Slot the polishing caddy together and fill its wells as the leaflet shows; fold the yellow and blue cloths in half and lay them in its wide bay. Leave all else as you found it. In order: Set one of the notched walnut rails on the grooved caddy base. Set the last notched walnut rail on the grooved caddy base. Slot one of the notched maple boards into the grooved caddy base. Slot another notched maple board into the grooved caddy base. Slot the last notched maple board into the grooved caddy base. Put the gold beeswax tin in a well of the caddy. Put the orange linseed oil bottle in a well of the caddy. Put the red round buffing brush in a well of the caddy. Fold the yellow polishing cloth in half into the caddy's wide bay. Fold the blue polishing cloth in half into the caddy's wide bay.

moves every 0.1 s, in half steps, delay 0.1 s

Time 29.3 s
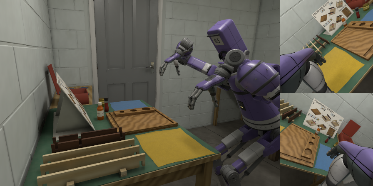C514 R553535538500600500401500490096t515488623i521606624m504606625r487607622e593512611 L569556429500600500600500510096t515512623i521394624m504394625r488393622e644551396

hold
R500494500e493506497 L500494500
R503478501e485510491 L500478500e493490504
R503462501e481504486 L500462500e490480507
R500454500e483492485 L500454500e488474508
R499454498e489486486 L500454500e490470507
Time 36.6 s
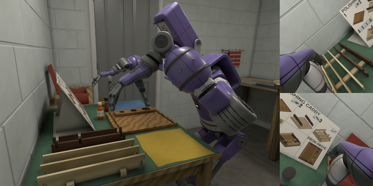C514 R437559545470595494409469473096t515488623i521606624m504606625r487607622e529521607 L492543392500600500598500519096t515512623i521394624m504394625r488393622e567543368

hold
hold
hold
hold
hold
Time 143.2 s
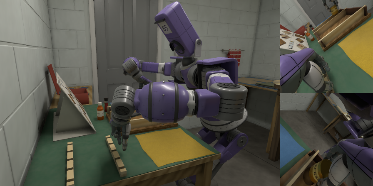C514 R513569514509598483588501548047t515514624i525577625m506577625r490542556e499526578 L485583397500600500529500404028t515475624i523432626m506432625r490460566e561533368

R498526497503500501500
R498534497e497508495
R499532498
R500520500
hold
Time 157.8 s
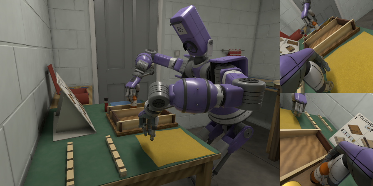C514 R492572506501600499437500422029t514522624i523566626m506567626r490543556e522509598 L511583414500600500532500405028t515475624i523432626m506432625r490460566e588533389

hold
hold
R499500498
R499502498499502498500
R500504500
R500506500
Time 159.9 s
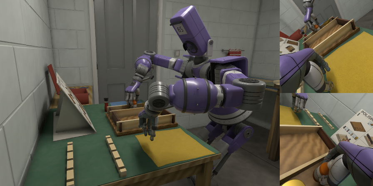C514 R492578506501600499437500422029t515522624i523566626m506566625r490543556e521511597 L511583414500600500532500405028t515475624i523432626m506432625r490460566e588533389

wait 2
Rt501514497i499493498m500493498
R500502500t500502500i500499500m500499500
Rt500499500i500501500m500501500
Rt500499500i500502500m500502500
Rt500499500i500502500m500502500
R500498500t500498500i500502500m500502500
R500480500t500493500i500509500m500509500r500499503
R498458501t501489500i500513500m500513500r500497506
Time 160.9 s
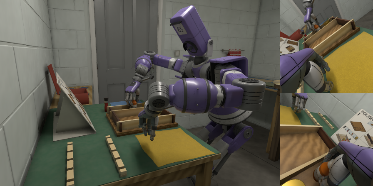C514 R492576506501600499437500423039t514517625i524571626m506572626r490543556e521510597 L511583414500600500532500405028t515475624i523432626m506432625r490460566e588533389

R498436504500498500500t501492500r500497507
R490424511500496500500t500497500r500498506
R468434532503490501500r500500504
R447452554506482501500t500501500r500500503e520496527
R429474567507476500500e514510525
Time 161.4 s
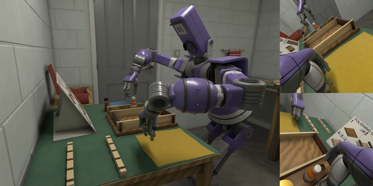C514 R486560512501600501443501418057t515510625i524582626m506582626r490540565e525506602 L511583414500600500532500405028t515475624i523432626m506432625r490460566e588533389

R419488567507472500500e502516511
R408496557503468501500
R402500544501466502500
R396504534498466501500
R395506525496466500500
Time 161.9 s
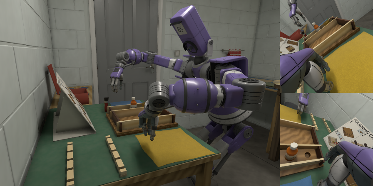C514 R464558525500600503465503406056t515511625i524582626m506582626r490540566e523511601 L511583414500600500532500405028t515475624i523432626m506432625r490460566e588533389

R411522517496472500500
R430536514497478502500
R459544510499488503500
R483540504e493516485
R497522502e501502502
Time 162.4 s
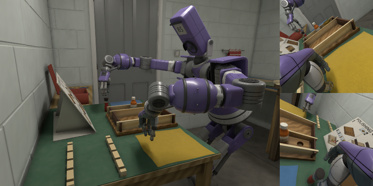C514 R446567529501600500485500401056t515511625i524582626m506582626r490540566e513521584 L511583414500600500532500405028t515475624i523432626m506432625r490460566e588533389

hold
R500500500
hold
R500504500t500503500i500498500m500496500
R500514500t500505500i500496500m500494500
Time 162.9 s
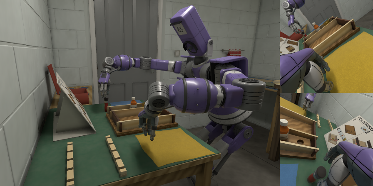C514 R446568529500600500484500401055t515511625i524582626m506582626r490540566e513521584 L511583414500600500532500405028t515475624i523432626m506432625r490460566e588533389

R500528500
R498540501t500504500i500495500m500494500
R498544501t500504500i500494500m500494500
R500540500t500504500i500494500m500494500
R502530499t500504500i500493500m500494500
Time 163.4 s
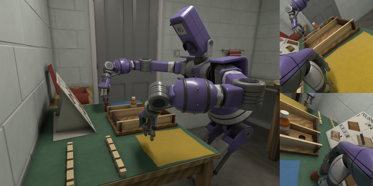C514 R446578529500600500484500401040t515518625i524574626m506572626r490540566e513526584 L511583414500600500532500405028t515475624i523432626m506432625r490460566e588533389

R500518500t500505500i500493500m500494500
Rt500505500i500493500m500494500
Rt500505499i500493499m500494499
Rt500505499i500493499m500494499
Rt500505500i500494500m500494500
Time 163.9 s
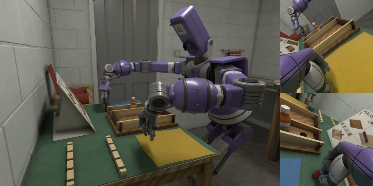C514 R446580529500600500484500401024t515524624i524564625m506563625r490540566e513527585 L511583414500600500532500405028t515475624i523432626m506432625r490460566e588533389

Rt500503500i500498500m500499500
Rt501512497i499495498m500496497r500500498
Rt502521494i498492496m500492495r500500497
Rt502523493i498490496m500490495
Rt502523493i498488496m500489496r500500497
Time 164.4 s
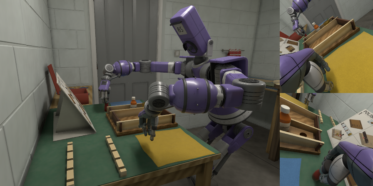C514 R446580529500600500484500401021t516526624i524563625m506562625r490540563e513527585 L511583414500600500532500405028t515475624i523432626m506432625r490460566e588533389

Rr500500497
hold
R500496500r500500497
R500478500
R504456495500502500500r500501497
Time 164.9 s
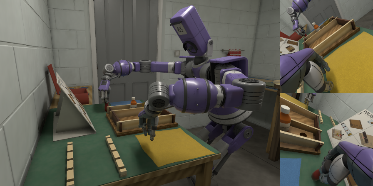C514 R446578529500600500484500401021t516526624i524563625m506562625r490540559e513526585 L511583414500600500532500405028t515475624i523432626m506432625r490460566e588533389

R520438480500510500500e510456520
R539426461499520498500
R555424445501530497500r500501499
R564434437501536497500
R569452429499538498500
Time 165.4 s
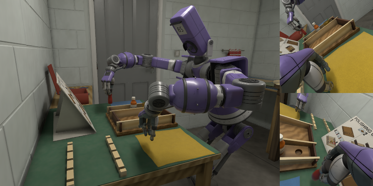C514 R455562520501600501468501405021t516526624i524563625m506562625r490542557e516516590 L511583414500600500532500405028t515475624i523432626m506432625r490460566e588533389

R571468426499538498500r500501499e516440499
R573486422499538498500e512440485
R566502429497534499500e507448474
R543522453497522499500
R522532479499512498500
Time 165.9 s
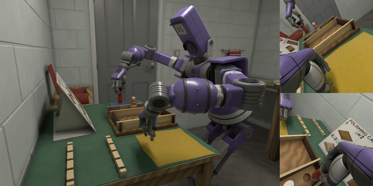C514 R474559500501600499439500421021t516526624i524563625m506562625r490543556e519500587 L511583414500600500532500405028t515475624i523432626m506432625r490460566e588533389

R506524494
hold
hold
hold
R499516503
R499530503499500503500
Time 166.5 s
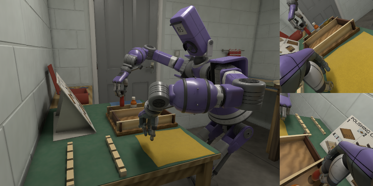C514 R474562499501600499437500422021t516526624i524563625m506562625r490543556e519501587 L511583414500600500532500405028t515475624i523432626m506432625r490460566e588533389

R498536501
R500530500501500502500
R500520500
hold
hold
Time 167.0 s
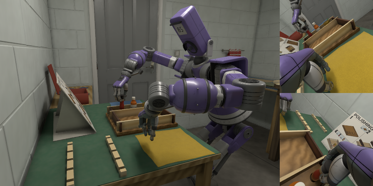C514 R474569500500600500437500422021t516526624i524563625m506562625r490543556e518504587 L511583414500600500532500405028t515475624i523432626m506432625r490460566e588533389

hold
R500500500
R500504500
R502506499
R502508499
R500510500e500496496
R500512500
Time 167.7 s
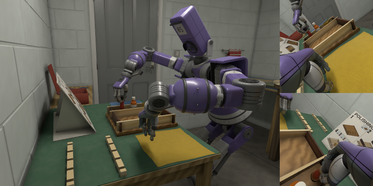C514 R474571500500600500437500422021t516526624i524563625m506562625r490543556e517504586 L511583414500600500532500405028t515475624i523432626m506432625r490460566e588533389

R500510500
R500512500
R500510500
R500510500
R500510500
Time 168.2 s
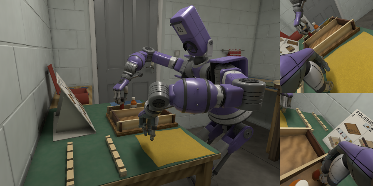C514 R474574500500600500437500422021t516526624i524563625m506562625r490543556e517505586 L511583414500600500532500405028t515475624i523432626m506432625r490460566e588533389

R500510500
R500510500
R500510500
R500510500
hold
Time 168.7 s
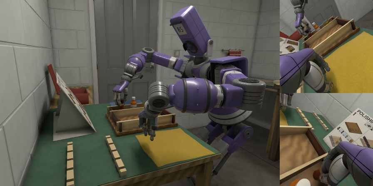C514 R474575500500600499437499422021t516526624i524563625m506562625r490543556e516506586 L511583414500600500532500405028t515475624i523432626m506432625r490460566e588533389

R500500500
hold
hold
hold
hold
hold
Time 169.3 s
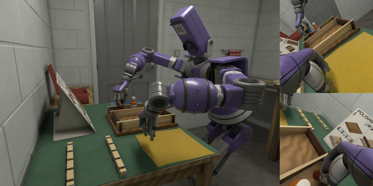C514 R474575500500600500437500422021t516526624i524563625m506562625r490543556e516506586 L511583414500600500532500405028t515475624i523432626m506432625r490460566e588533389

R501502502t501511497i499494498m500494498
Rt499500500i500499500m500499500
Rt500499500i500501500m500501500
Rt500499500i500502500m500502500
Rt500499500i500503500m500503500
R500498500t500498500i500503500m500503500
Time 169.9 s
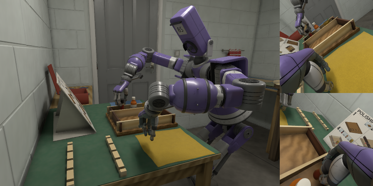C514 R474575500500600500437500422025t515524624i524565625m507564625r490543556e517506586 L511583414500600500532500405028t515475624i523432626m506432625r490460566e588533389

R500486500t500492500i500509500m500511500r500499504
R500472500t500492500i500511500m500512500r500498506
R500460500t500495500r500498508
R500454500i499504500
R499456498r500500504
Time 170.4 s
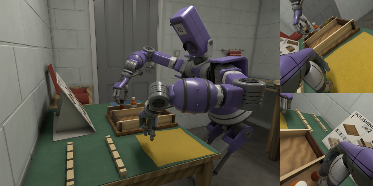C514 R475569500500600500437500422045t515516624i524577625m507577626r490540563e517504586 L511583414500600500532500405028t515475624i523432626m506432625r490460566e588533389

R500470500r500500502
R500484500
Rr500500501
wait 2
R500500500 Lt500501500i501498500m500501500
Lt499509502i499489502m499509494
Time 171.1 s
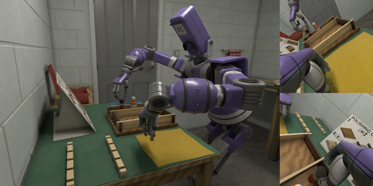C514 R474564500500600500437500422046t515516624i523577625m507577626r490540566e518502587 L511583414500600500532500405028t515475624i523432626m506432625r490460566e588533389

Lt500522502i497476502m499522477
Lt500529500i496469499m500523462
Lt500528497i493475496m501512461
Lt500518497m501504473
Lm500500488
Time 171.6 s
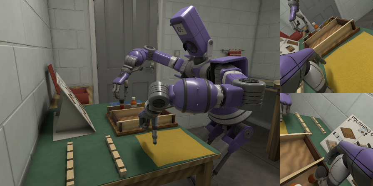C514 R475564500500600500437500422046t515516624i523577625m507577626r490540566e518502587 L511583414500600500532500405068t515510624i517397625m506456579r490460566e588533389

Lm500501495
hold
Rt500499500i500502500
Rt500493501i499509501m499490495
Rt500483501i496519501m498477480
Rt500477500i495523499m499470462
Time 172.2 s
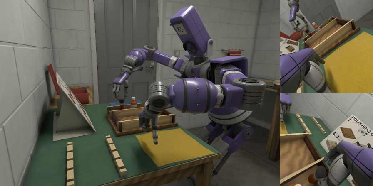C514 R475564500500600500437500422052t515509625i522587627m505565618r490540566e518502587 L511583414500600500532500405071t515512623i516396624m506457574r490460566e588533389

Rt500479498i494519497m501479459
Ri495510497m501490471
hold
Rm500499495
hold
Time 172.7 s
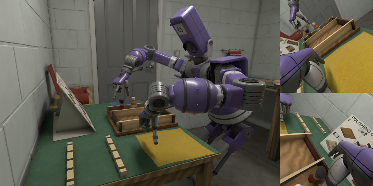C514 R475564500500600500437500422071t515488623i515605624m506543575r490540566e518502587 L511583414500600500532500405071t515512623i516396624m506457574r490460566e588533389

R502498499500498500500t500503501i500490502 Lt500493502i499504501
R507492496500492500500t500509501i500484502 L503500501t500487502i499509501
R515486493500484500500t500511501i500483501e503494501 L504502502t500486501i499512500
R524480489500474500500t500512500i500488500 L506502501i500508499
R536476482500468500500t500511500i500495500
R546478472500466500500t500505500i500498500 L503502501t500497498i500506499
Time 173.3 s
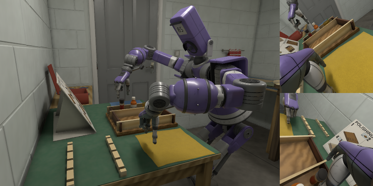C514 R478561498500600500447500415050t515500625i515587625m506543575r490540566e519501587 L512583414500600500532500405048t515497626i515410626m506457574r490460566e589533388

R559484462500464500500t500507501i500491500m500500499r500500499 L504504502500498500500t500497500
R572496449500470500500t500502500i500498500r500499500e493492474 Lt500495500i500505500
R582506440500476500500t500503500e492484462 L503502501t500497500i500503500
R586514435500480500500r500500501e491484456 L502502499t501491500i501508500m500500498r500500498
R586516435499484498500t500500499i500499500e490486447 L499504498t500498500i500501500m500499500r499500500
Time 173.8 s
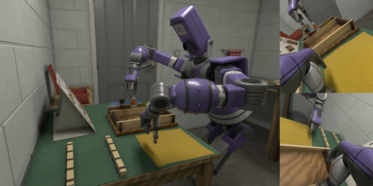C514 R494558487499600500472500404039t515508625i515582625m506543574r490540566e517500582 L513584415500600500533500406040t515492624i515416625m506457574r490460566e590533388

R586518435499486498500t500507500i500491500m500500499r500501498e491486442 L496504498i500498500
R586518435500484500500t500501500i500501500m500500501r500500499e493486433 L494506499m500500501r500500501
R586518435500484500500r500500501e495486429 L493506497t500501500
R585518433499484498500r500500501e498488423 L493506497
R585520433499482498500e500492419 L494504499500498500500
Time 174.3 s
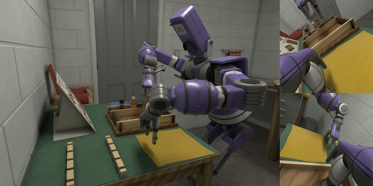C514 R520563468500600500488500401037t515511625i515582625m506543574r490540566e515495562 L511585414500600500533500406038t515490624i515417625m506456574r490460566e589534388

R581524433500482500500e497508418 L494504499
R580528432500478500500e492534417 L494506499
R578532428500476500500 L496508498
R574536426499474498500 L499508498
R570538428497472499500 L500506500
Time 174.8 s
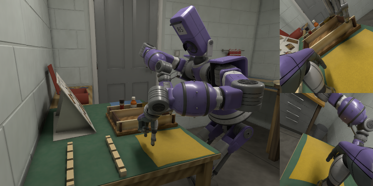C514 R541571450500600501508501400038t515510625i515583625m506543575r490540566e515502539 L510587414500600500534500406038t515490624i515417625m506456574r490460566e588534389

R569542427498470501500e504576419 L500506500
R561544432498472501500e506600425 L500508500e500500500
R551552443500478500500e509608440 L500508500
R536556460500484500500e512596456 L500506500
R519552478e509578477 L500508500
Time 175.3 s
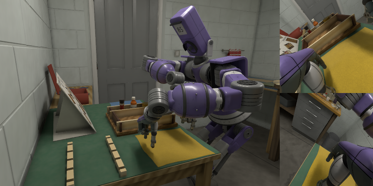C514 R557583432500600501532501405038t515510625i515583625m506543575r490540566e518526520 L510589414500600500534500406038t515490624i515417625m506456574r490460566e588534389

R506538494497496499500e502554499 L500508500
R500522500e499530503
R498506501e500510500
hold
hold
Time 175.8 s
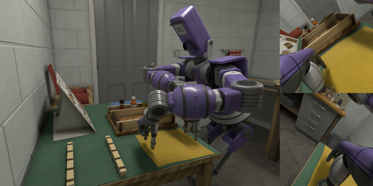C514 R559590431500600500535500406038t515510625i515583625m506543575r490540566e518533520 L510590414500600500534500406038t515490624i515417625m506456574r490460566e588535389

R500504500 L498502501
R500514500501502502500 L498512501
R500522500 L498522501
R500526500 L500526500
R500522500 L500524500
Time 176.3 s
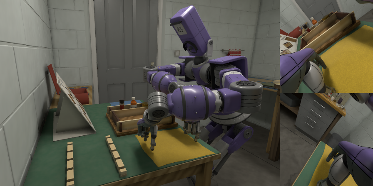C514 R559593431500600500534500406038t515510625i515583625m506543575r490540566e518535520 L510593414500600500534500406038t515490624i515417625m506456574r490460566e587536389

R500516500 L500516500
R500512500 L500512500
R498512501t500501500
R498510501 L500510500502500499500t500499500
Lt500498500i500499501
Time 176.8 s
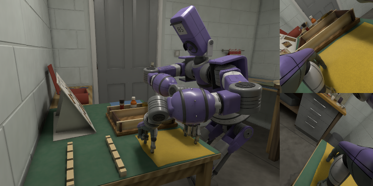C514 R559595430499600500534500406039t515509624i515583625m506543575r490540566e519536519 L510595414500600500534500406039t515491624i515418625m506456574r490460566e587537389

hold
Rt500502500
L501510497t500497500i500497500
Rt501502500
Rt501503500 Lt500497500
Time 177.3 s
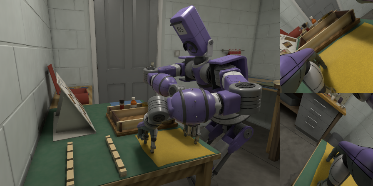C514 R559595430500600500534500406039t515509624i515583625m506543575r490540566e519536519 L510595414500600501534501406039t515490624i515417625m506456574r490460566e587537389

Rt500505500i500496500 Lt500495500i500503500
R498508501t500510500i500490500 Lt500490500i500509500
Rt500503500i500497500 Lt500497500i500503500
Rt501514499i501487499m500500498r500500498 Lt501485499i501514499m500500498r500500498
Rt502526496i503477496m500500497r500500497 Lt501475496i502524495m500500497r500500497
Rt503532494i504471493m500500497r500500497 L502508499t502469494i503530493m500500497
Rt503531493i503476493m500500497r500500497 L502508499t502471493i503526493m500500497r500500497
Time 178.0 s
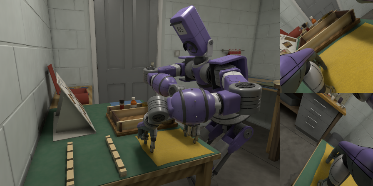C514 R559595431499600500534500406028t515515624i515572625m506543573r490541564e519536520 L510595414500600501534501406026t515482624i516427625m506456573r490460564e587537389

R501508497t502523494i501486496m500500497r500500497 Lm500500497r500500497
Rt500506499i499498501m500500497r500500497 Lt500495500i500503501m500500497
Rt499501501i499502502m500500497r500500497 L500502500t500500501i499499502m500500497r500500497
Rt500499502i499504503m500500497r500501497 Lt500502502i499497502m500500497
Rt500500501i500501501m500500497 Lt500499501i499499501m500500497r500499497
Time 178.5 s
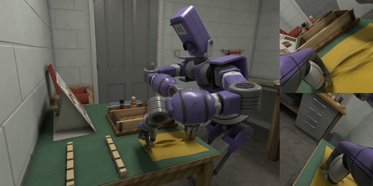C514 R559595431500600500534500406000t516538621i517554621m506543568r490541559e519536520 L510595414500600501534501406000t516462621i517445622m506456567r490460560e587537389

R498506501t501510497i502491497r500501499 L500506500t501490497i501509497m500499498
R498508501t502519493i503482492m500501498r500501499 L500508500t502481493i503517493m500499498
Rm500501498 Lt502480492i503518492m500499498r500499499
Ri502483492r500501499 Li502518492
Rt501519492i499482492 Lt501481492i499518492r500499499
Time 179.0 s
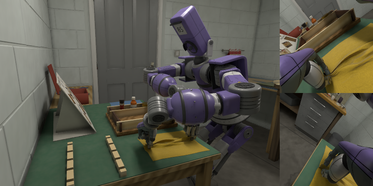C514 R559595431500600500534500406000t517539622i521553623m506544564r490542557e519536520 L510595414500600501534501406000t517461622i521446623m506455564r490458557e587537389

R500510500t502520492i501481491m500501499r500501499 Lt502480492i500519491
Li502520491r500499499
Rt504521491i504481491 L500510496t503479491m500500499
Rt503521491
R496508498 L500508496i504521490
R496506498t503522491i504480490e501514502 Lt504478491
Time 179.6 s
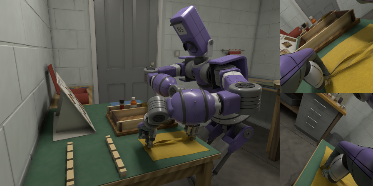C514 R559595431500600500534500406000t515539622i517553623m506545563r490543556e519536520 L510595414500600501534501406000t514461622i517446623m506455562r490457556e587537389

R497504499e500520504 L500506496i504521490
R496502500e500522504 L501504497
R497500499e500518504 L501502497
R497498499i504479490e503518501 L501498497t504478490i504522489
R497492499t504522490e503516501 L501494497t504477490
